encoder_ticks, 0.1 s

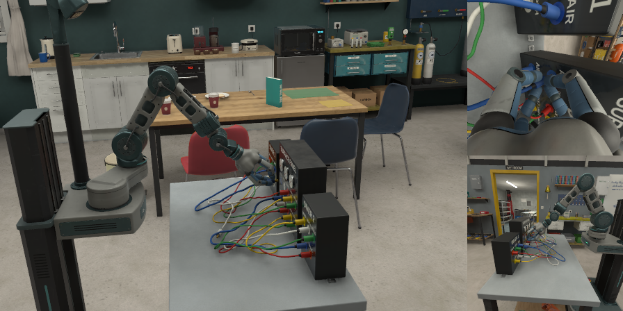R joints -63 71 25 123 -9 -16 35, 653 121 148, 75 4 -66, 50 -68 53, 12, tips 0 -21 159, 9 0 154, 0 10 154, -22 0 159. Torso joints 589. Base. Camera 348 -1524 862, 9 93 -35, 99 -11 -3
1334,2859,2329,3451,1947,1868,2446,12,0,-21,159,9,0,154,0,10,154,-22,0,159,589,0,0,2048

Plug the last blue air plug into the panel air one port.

1336,2841,2338,3426,1972,1891,2474,0,-1,-9,153,2,0,150,0,3,150,2,5,147,589,0,0,2048
